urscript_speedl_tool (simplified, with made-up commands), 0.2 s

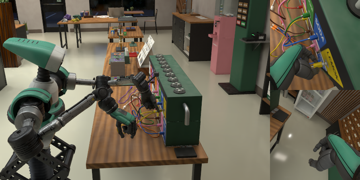R -42 612 1054, 1 100 0, 99 -1 -13, 14, tips 15 27 124, 15 67 125, 7 43 74, -10 40 66, -21 39 59. L 121 675 1439, 51 74 -44, 5 -53 -84, 3, tips 12 -33 124, 17 -58 125, 6 -46 62, -10 -43 56, -22 -42 51. Base. Camera 875, -1 36 93, 100 2 0

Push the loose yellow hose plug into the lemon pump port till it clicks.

right: speedl(in_tool([0.000, 0.000, 0.000, 0.00, 0.00, 0.00]), a=5)
right: rq_move(219)
right: set_thumb([0.000, 0.000, 0.000])
right: set_index([0.000, 0.000, 0.000])
right: set_middle([0.000, 0.000, 0.000])
right: set_ring([0.000, 0.000, 0.000])
right: set_little([0.000, 0.000, 0.000])
left: speedl(in_tool([-0.030, 0.002, -0.013, 0.00, 0.00, 0.00]), a=5)
left: rq_move(255)
left: set_thumb([-0.001, 0.043, 0.027])
left: set_index([-0.013, -0.048, 0.029])
left: set_middle([0.000, 0.000, 0.000])
left: set_ring([0.000, 0.000, 0.000])
left: set_little([0.000, 0.000, 0.000])
set_base([0.000, 0.000, 0.00])
